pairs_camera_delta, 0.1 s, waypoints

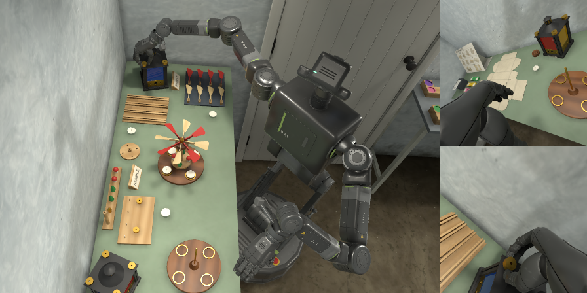R -365 -403 1884, -9 57 82, -99 6 -15, 19, tips 14 28 125, 24 62 127, 7 62 126, -10 43 56, -22 42 51. L 97 364 1272, -10 57 81, 74 -51 45, 96, tips 15 12 123, 21 -106 124, 4 -106 125, -13 -107 122, -28 -104 102. Base. Camera 1521, 10 -57 -81

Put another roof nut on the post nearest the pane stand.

R: position x=+1 y=+0 z=+1 rotation rx=-1.6 ry=+8.6 rz=+12.2 grip=-15 thumb thumb_x=+1 thumb_y=+2 thumb_z=+0 index index_x=+0 index_y=-3 index_z=-1 middle middle_x=+0 middle_y=-3 middle_z=+0 ring ring_x=+0 ring_y=-1 ring_z=+1 little little_x=+0 little_y=+0 little_z=+0 | L: position x=+0 y=+0 z=+0 rotation rx=+0.1 ry=+0.0 rz=+0.0 | base forward=+0 left=+0 turn_left=+0.0
